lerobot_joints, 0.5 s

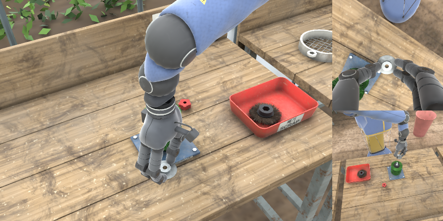R joints 123 18 -117 115 -63 22 82, 656 8 94, 1 0 -100, -21 98 0, 32, tips 0 -28 176, 15 26 178, -15 26 178. Torso joints 540. Base. Camera 245 347 746, 56 -49 -67, -68 -73 -4
{"j1.pos": 123.5, "j2.pos": 18.3, "j3.pos": -116.6, "j4.pos": 114.8, "j5.pos": -63.3, "j6.pos": 21.8, "j7.pos": 82.3, "grip.pos": 21, "thumb_x.pos": 0.0, "thumb_y.pos": -27.9, "thumb_z.pos": 176.4, "index_x.pos": 15.2, "index_y.pos": 26.3, "index_z.pos": 178.1, "middle_x.pos": -15.2, "middle_y.pos": 26.0, "middle_z.pos": 178.1, "t1.pos": 540.2, "forward.pos": 0.0, "left.pos": 0.0, "turn_left.pos": 0.0}

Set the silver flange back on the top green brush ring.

{"j1.pos": 130.9, "j2.pos": 20.1, "j3.pos": -115.5, "j4.pos": 109.6, "j5.pos": -67.8, "j6.pos": 32.0, "j7.pos": 75.3, "grip.pos": 11, "thumb_x.pos": 0.0, "thumb_y.pos": -13.7, "thumb_z.pos": 171.6, "index_x.pos": 15.2, "index_y.pos": 15.2, "index_z.pos": 174.7, "middle_x.pos": -15.2, "middle_y.pos": 15.2, "middle_z.pos": 174.4, "t1.pos": 539.8, "forward.pos": 0.0, "left.pos": 0.1, "turn_left.pos": 0.0}
